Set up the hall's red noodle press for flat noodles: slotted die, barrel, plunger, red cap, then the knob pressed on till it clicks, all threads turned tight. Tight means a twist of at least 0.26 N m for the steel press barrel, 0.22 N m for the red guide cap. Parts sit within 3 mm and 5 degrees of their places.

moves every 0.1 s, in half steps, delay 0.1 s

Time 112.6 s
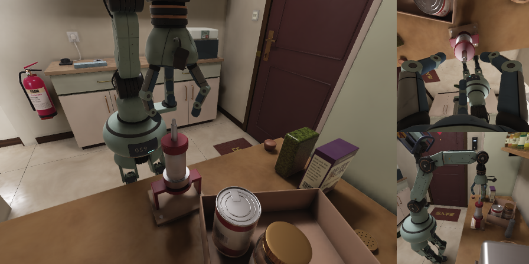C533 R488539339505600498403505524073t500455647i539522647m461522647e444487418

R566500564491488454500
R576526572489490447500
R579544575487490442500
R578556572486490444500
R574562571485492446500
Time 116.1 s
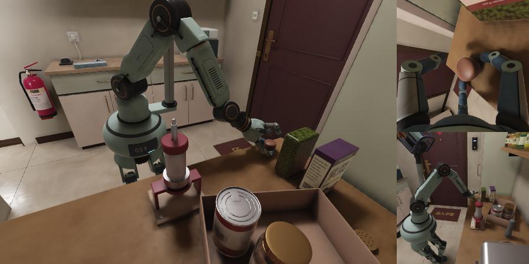C533 R577610401581557509443582494073t500455647i539522647m461522647e479504419

hold
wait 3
Rt500505500i495498500m505497500
hold
Rt500505500i495497500
R500502500t500505500i495497500m505497500
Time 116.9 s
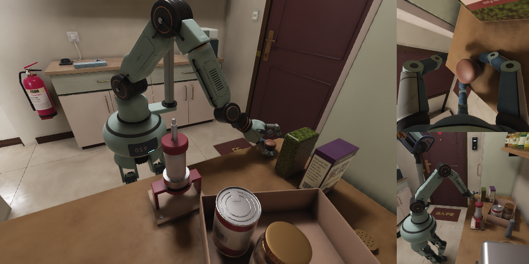C533 R577610401581557509443582494065t500460647i536521647m465520647e479505418

Rt500505500i495497500m505497500
R500500500t500506500i495497500m505497500
Rt500506500i495497500m505497500
Rt500506500i495497500m505497500
Rt500506500i499499500m501500500
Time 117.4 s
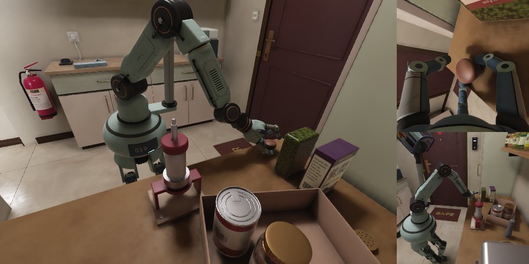C533 R577610401581557509443582494050t500468647i530517647m471516647e479505418

Rt500506500m501500499
Rt500506500
Rt500506500i499500499
Rt500506500
Rt500505500
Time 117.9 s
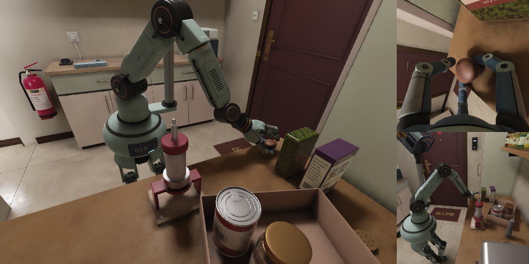C533 R577610401581557509443582494044t500477647i530517647m471516647e479505418

Rt500505500
Rt500506500
Rt500501499i498499499
Rt500506497i490494497m510494497
Rt500512493i482490493m518489493
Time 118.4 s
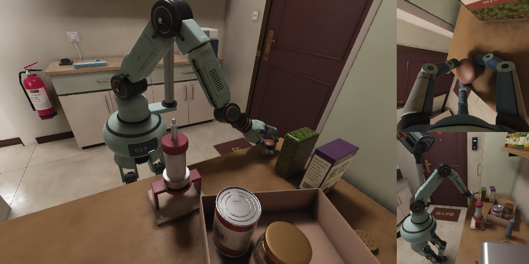C533 R577610401581557509443582494041t500482647i530517647m471517647e479505418

Rt500516492i478487491m522487491
R500488500i479489491m521489491
R498466499500502500500t500514493
R490438492500506500500
R474414482500508500500
